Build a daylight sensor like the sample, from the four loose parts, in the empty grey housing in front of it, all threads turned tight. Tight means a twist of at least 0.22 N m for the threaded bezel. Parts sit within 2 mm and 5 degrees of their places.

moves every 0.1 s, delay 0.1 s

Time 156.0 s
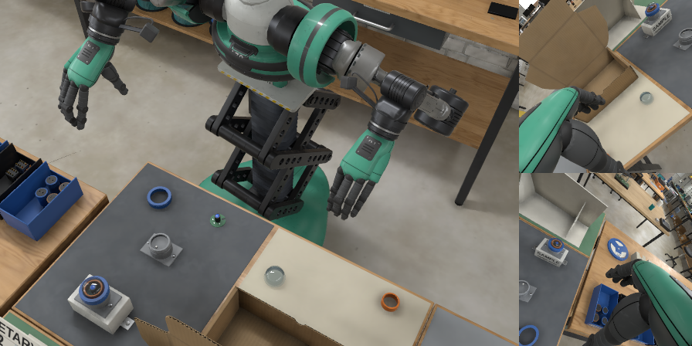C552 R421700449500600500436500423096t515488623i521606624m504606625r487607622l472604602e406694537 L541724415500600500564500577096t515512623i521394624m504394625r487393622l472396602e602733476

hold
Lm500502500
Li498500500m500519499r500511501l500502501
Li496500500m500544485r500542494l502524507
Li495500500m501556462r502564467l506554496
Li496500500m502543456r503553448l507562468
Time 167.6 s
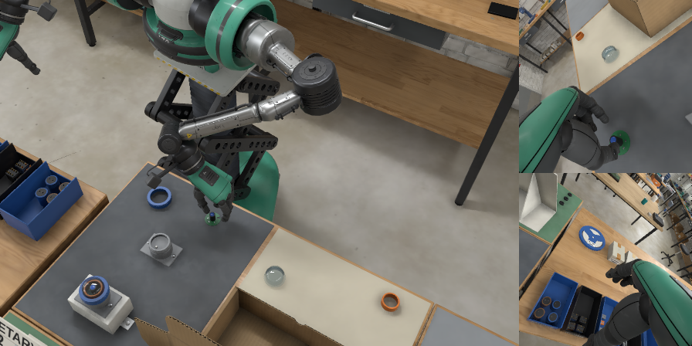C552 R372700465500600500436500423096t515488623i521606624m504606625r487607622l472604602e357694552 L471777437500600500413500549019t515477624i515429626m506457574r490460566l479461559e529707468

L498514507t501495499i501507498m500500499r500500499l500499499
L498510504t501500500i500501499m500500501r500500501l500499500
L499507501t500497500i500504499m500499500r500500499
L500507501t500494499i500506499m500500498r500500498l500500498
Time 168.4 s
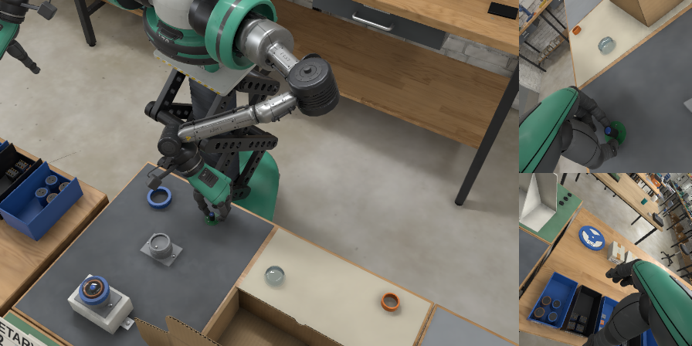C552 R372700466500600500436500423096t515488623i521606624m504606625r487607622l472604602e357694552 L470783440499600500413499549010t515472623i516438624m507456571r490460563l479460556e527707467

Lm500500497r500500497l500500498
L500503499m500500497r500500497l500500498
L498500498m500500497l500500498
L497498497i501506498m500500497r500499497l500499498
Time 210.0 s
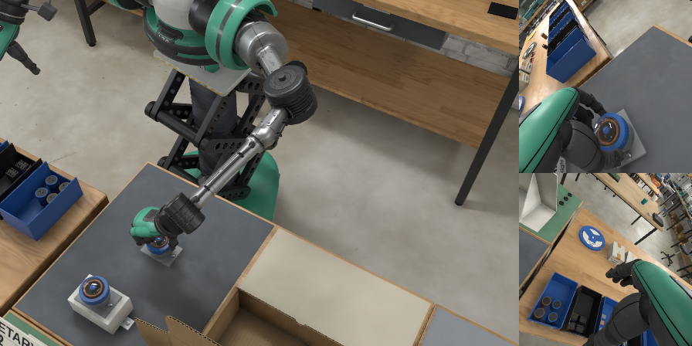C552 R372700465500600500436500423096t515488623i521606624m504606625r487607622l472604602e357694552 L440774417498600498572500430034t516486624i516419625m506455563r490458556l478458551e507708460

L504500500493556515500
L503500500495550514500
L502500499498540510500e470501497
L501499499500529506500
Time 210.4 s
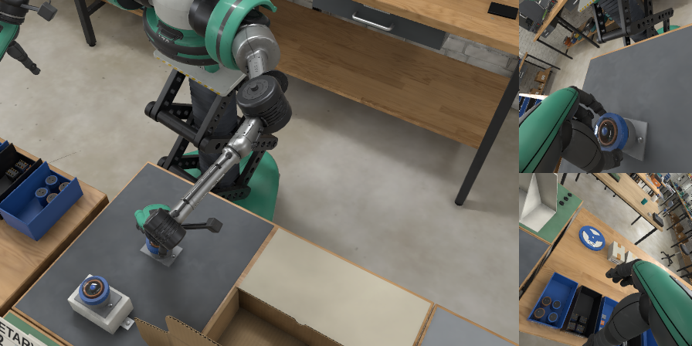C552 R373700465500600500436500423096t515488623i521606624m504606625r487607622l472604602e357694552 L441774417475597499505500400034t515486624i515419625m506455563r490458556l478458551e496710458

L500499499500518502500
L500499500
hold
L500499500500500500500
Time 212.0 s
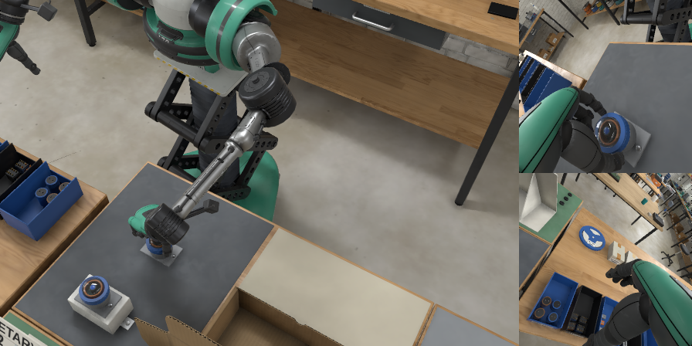C552 R372700465500600500436500423096t515488623i521606624m504606625r487607622l472604602e357694552 L440774417496600497559500419041t516491624i515415625m506455563r490459556l478458551e504705459

L501499501501438500500t499500500l500501503e554489522
L500499501500439501500m500500506r500500506l501501505
L498499501499442502500m500500506r500500505l501501504e528476522
L496500502499446502500l501501504
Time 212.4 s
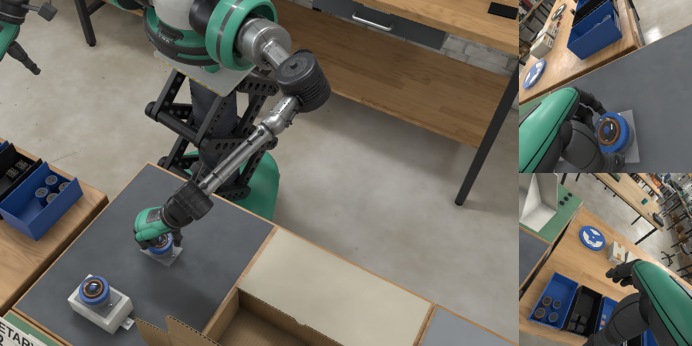C552 R373700465500600500436500423096t515488623i521606624m504606625r487607622l472604602e357694552 L441774417502600500600498492042t515492624i515415625m506457569r490460561l478460555e523700466

L498499501499456501500m500500503r500500502
L501498500499471500500r500500502l500500502
L502498499499482500500l500500501
L501499499499487500500
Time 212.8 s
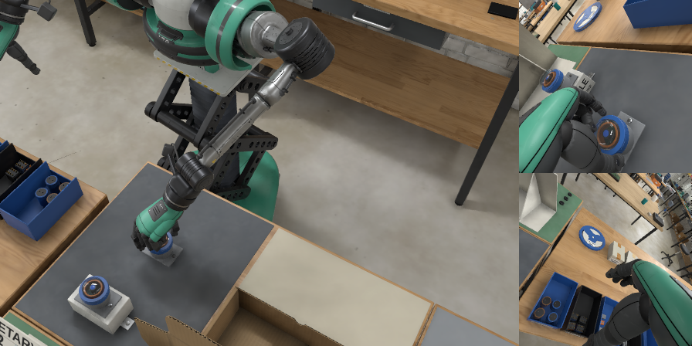C552 R372700465500600500436500423096t515488623i521606624m504606625r487607622l472604602e357694552 L440774418500600500586500550041t515492624i515415625m506457574r490460565l479461559e520683473

L500499499499488500500
L500499500500488500500e473478508
L500499500500488500500e474481508
L500500501500489499500e477485507
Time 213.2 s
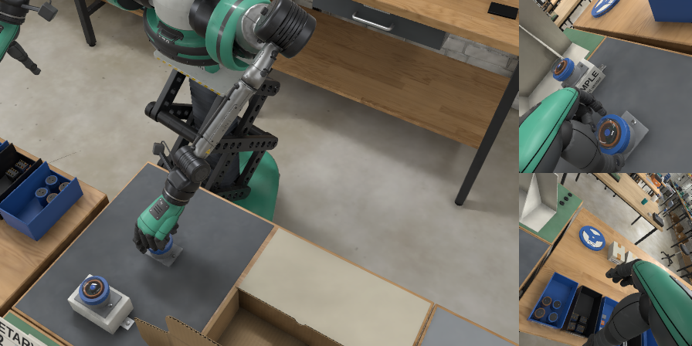C552 R373700465500600500436500423096t515488623i521606624m504606625r487607622l472604602e357694552 L440774417499600500576501565041t515492624i515415625m506457574r490460566l479461560e510673477

L501500501500489499500e487492504
L500499500499488500500e496497502
L500499499499486501500e497498501
L500500499500479501500e501502498
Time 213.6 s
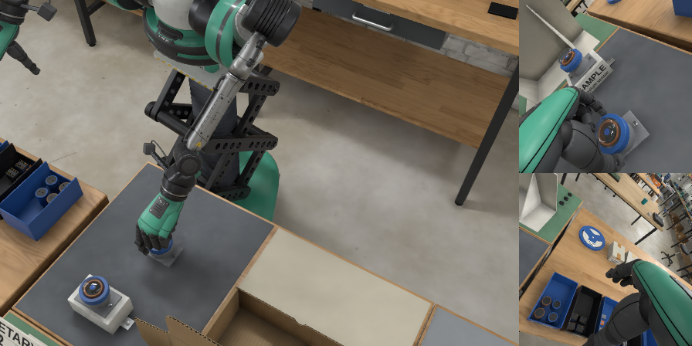C552 R372700465500600500436500423096t515488623i521606624m504606625r487607622l472604602e357694552 L440774418500600500565500576041t515492624i515415625m506457574r490460566l479461560e504670479

L499500500500472501500e510511492
L499499500499468501500e515518488
L500499499499465500500e510522484
L500501500500454500500e500528478
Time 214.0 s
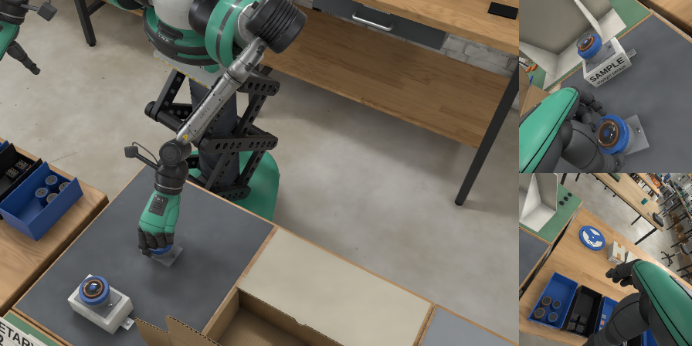C552 R372701465500600500436500423096t515488623i521606624m504606625r487607622l472604602e357694552 L440774418500600499529501596041t515492624i515415625m506457574r490460566l479461560e508675474

L500501501500444501500e489535473
L501501501500439502500e480537473
L502501501499439503500e471531478
L501501502498442504500
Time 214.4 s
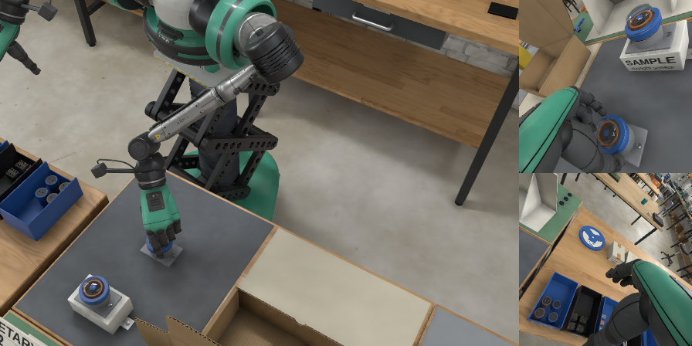C552 R372701465500600500436500423096t515488623i521606624m504606625r487607622l472604602e357694552 L440774418498600499455500589041t515492624i515415625m506457574r490460566l479461560e501689465

L500501503496449504500
L499500503497468503500
hold
hold
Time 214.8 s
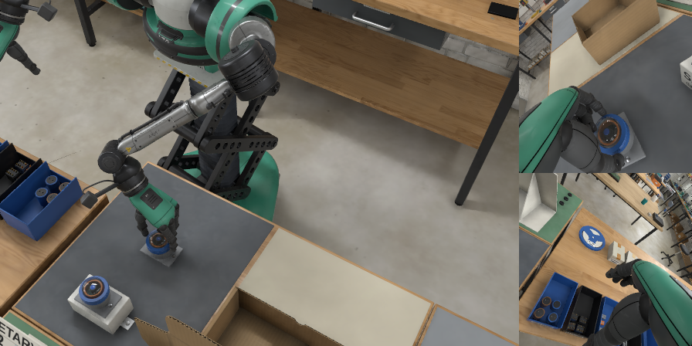C552 R372701465500600500436500423096t515488623i521606624m504606625r487607622l472604602e357694552 L440774418496600493414500551041t515492624i515415625m506457574r490460566l479461560e492691463

hold
hold
L501501500500501500500t500495500i500505500
L501501500500503499500
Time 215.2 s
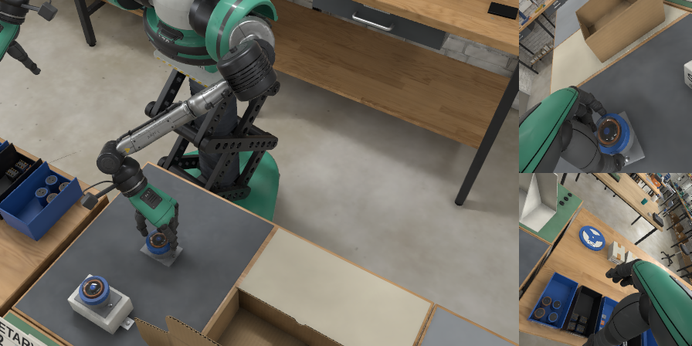C552 R373700465500600500436500423096t515488623i521606624m504606625r487607622l472604602e357694552 L440774418496600493413500549041t515492624i515415625m506457574r490460566l479461560e492691463

L501500499501507499500i500505500
L500499499502514499500t500501500i499500500
L500499499504526498500t500494500i500506500r500500499l500500499
L500499499504538496500t500487499i501513499m500500497r500500497l500500497
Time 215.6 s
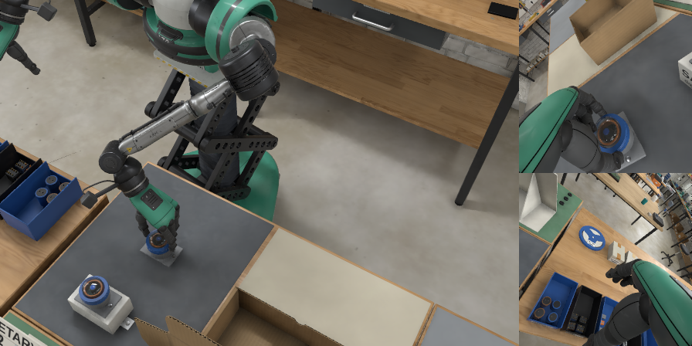C552 R372701465500600500436500423096t515488623i521606624m504606625r487607622l472604602e357694552 L440775418497600495418500558037t515489624i515418625m506457574r490460566l479461560e494690463

L500500499503550496500t500482498i502518498l501500497e539502505
L500500500502558497500m500500497r500500497
L500500500501562498500t500480497i502518497m500500497r500500497l501499497
L501500500501562500500m500500497
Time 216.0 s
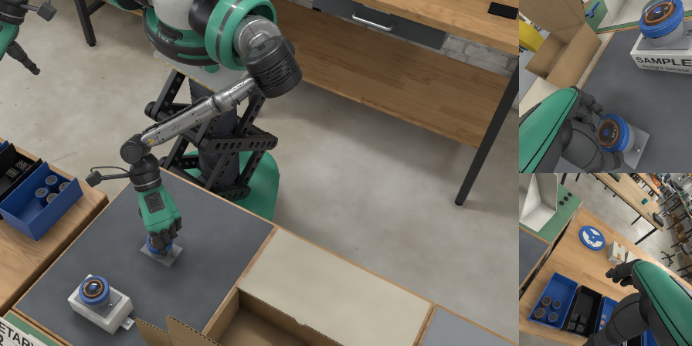C552 R372701465500600500436500423096t515488623i521606624m504606625r487607622l472604602e357694552 L440774418500600501470499595034t516488624i515421626m506457571r490460563l479461557e508691465

L501500500501557500500m500500497r500500497
L500500500500552500500t499481497m500500497r500500497l500500498
L500501500500547501500
L501500500501543501500m500500497r500499497l500500498
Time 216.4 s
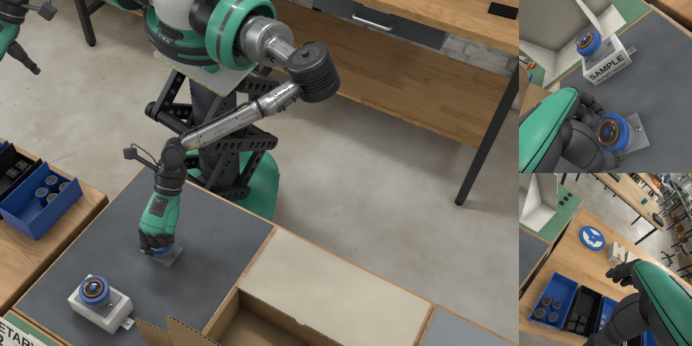C552 R373700465500600500436500423096t515488623i521606624m504606625r487607622l472604602e357694552 L440774418502600501548499588034t516487624i515420625m506457567r490460560l479460554e527699470

L501500500501540501500
L501500500501539500500
L501500500501539500500m500499498r499499499l500499499
L501500499501540500500
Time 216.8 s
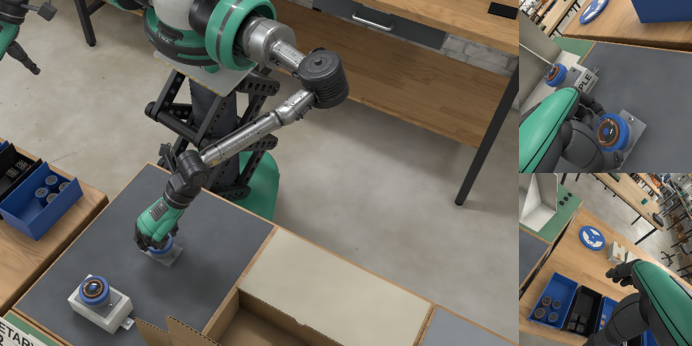C552 R372700465500600500436500423096t515488623i521606624m504606625r487607622l472604602e357694552 L440774418501600500588500548034t516487624i515420625m506457565r491459557l479460552e532705471

L501500499502542500500
L501500499502547500500t498482498m500499499r500498499l500499499
L501500499501553500500
L501499499500558500500
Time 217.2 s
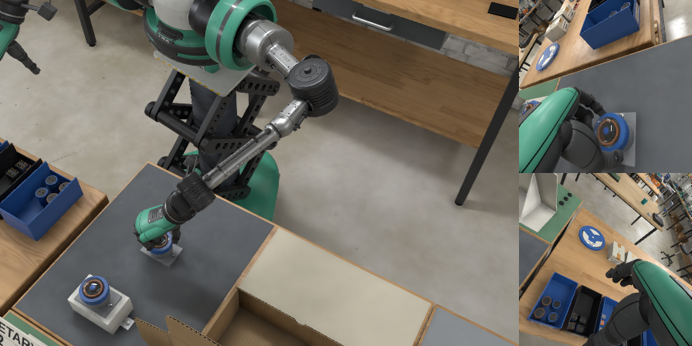C552 R372700465500600500436500423096t515488623i521606624m504606625r487607622l472604602e357694552 L440774417501600500600499491034t516486624i515419625m506455563r490458556l478459551e525707466

L501499500499562501500
L501500500496562506500t498485497
L503500501493561512500
L504500501494555515500
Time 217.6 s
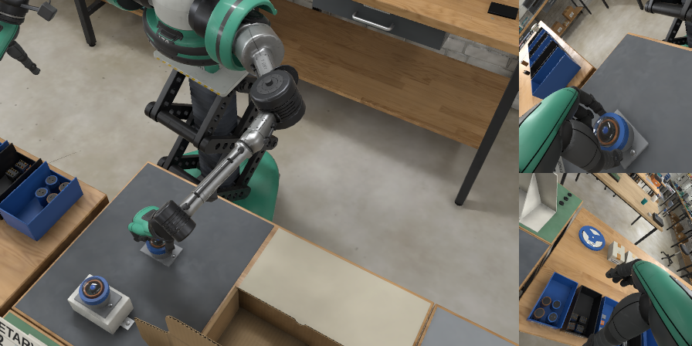C552 R372701465500600500436500423096t515488623i521606624m504606625r487607622l472604602e357694552 L440774417496600497561500421034t515486624i515418625m506455562r490457556l478458551e506708459

L503500500496548514500e472503496
L502500499499538510500e469499497
L501499499500528505500
L500499500500516501500t501483498i503520497
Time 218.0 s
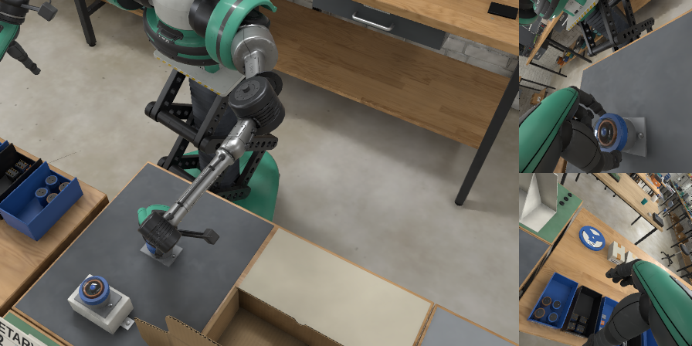C552 R373700465500600500436500423096t515488623i521606624m504606625r487607622l472604602e357694552 L441775417474597501498500400034t513487624i515419625m506455562r490457556l478458551e495710458

Le491499499
hold
hold
hold
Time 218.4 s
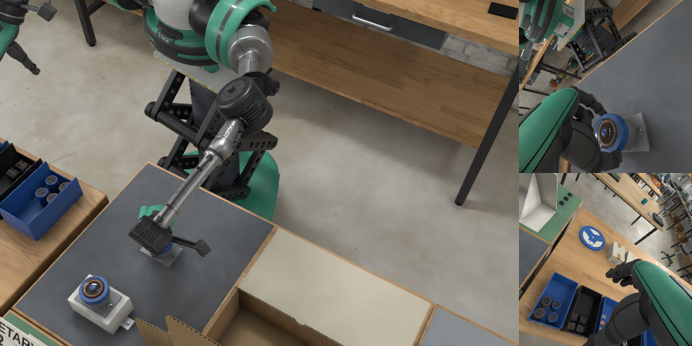C552 R372700465500600500436500423096t515488623i521606624m504606625r487607622l472604602e357694552 L441775417474596505483501401035t514487624i516420625m506455562r490457556l478458551e491710457

L500499500499499500500t501488499i501512499
L500499500499496500500t500497500i500503500
L500499501499490500500t500501500i500499500
L500499501500483499500t500501500i500499500
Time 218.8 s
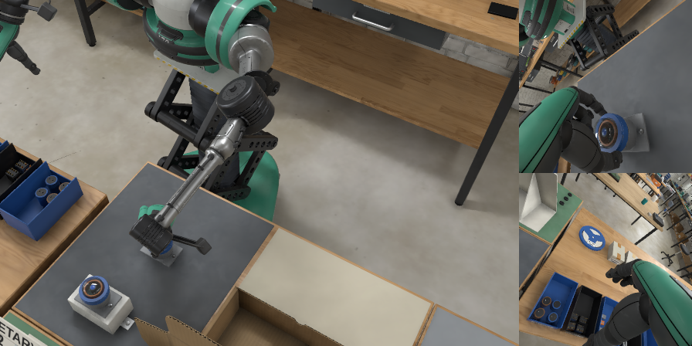C552 R372700465500600500436500423096t515488623i521606624m504606625r487607622l472604602e357694552 L441775418474596504487500401036t514488624i516419625m506455562r490457556l478458551e491710458

L499499501500471494500t500502500i500498500
L497499501502459489500t500502500i500498500
L496498500505449485500t500504500i500497500e522488504
L497498499508443485500t500503500e523488507
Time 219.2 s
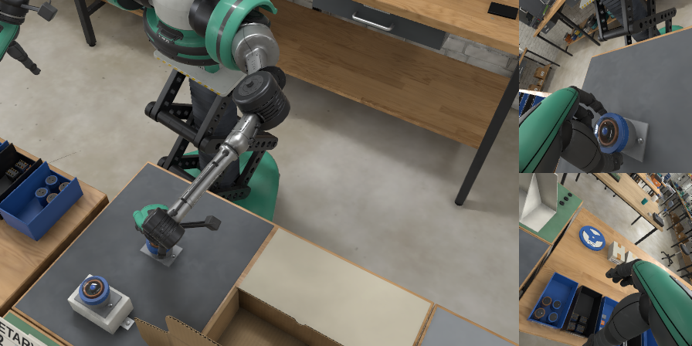C552 R373700465500600500436500423096t515488623i521606624m504606625r487607622l472604602e357694552 L440774417489599495541500409040t514491624i516416625m506455562r490457556l478458551e501706459

L498499499508439491500m500501502r500501502l500501501
L500500500505437497500t501500500i499500500m500502507r500502504l500501503
L501500501501437500500m500502507r500504505l501502506e554488522
L500499501500437501500m500501507r500502506l500500504
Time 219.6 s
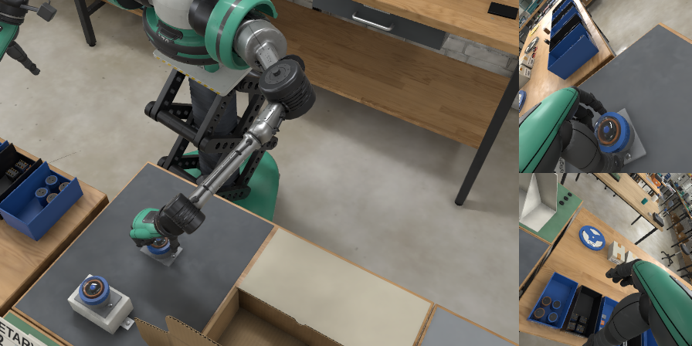C552 R373701465500600500436500423096t515488623i521606624m504606625r487607622l472604602e357694552 L441774417501600500596499472042t514492624i515415625m506457568r490459559l478460553e518701464

L498499502499441502500m500500505r500500504l500500502e526471523
L496499502499445502500m500499504r500499503l500500502
L499498501499457501500r500500502
L501498500499473500500r500500502
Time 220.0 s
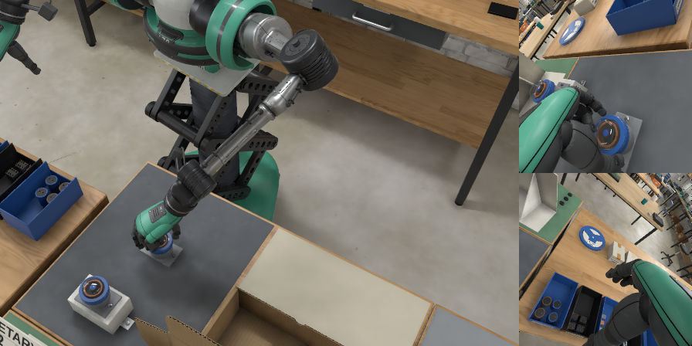C552 R373700465500600500436500423096t515488623i521606624m504606625r487607622l472604602e357694552 L440774418499600500592500539042t515492624i515415625m506456573r490459564l478460556e523691471

L501499499499484500500m500500501r500500502l500500502
L501500499500488500500
L501499499500489500500
L500499500500489499500e476481508
